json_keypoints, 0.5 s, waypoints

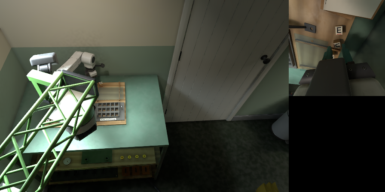R 869 267 75, 0 0 -100, 64 77 0, 33. Base. Camera -30 -364 1266, 59 14 -79, 31 -95 6
{"arm": {"points": [869.4, 266.8, 195.2, 852.1, 246.7, 75.2, 886.3, 287.7, 75.3]}, "base": [0.0, 0.0, 0.000]}

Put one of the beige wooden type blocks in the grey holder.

{"arm": {"points": [867.5, 270.3, 168.5, 850.2, 250.2, 48.5, 884.4, 291.1, 48.6]}, "base": [-0.1, 0.2, 0.000]}
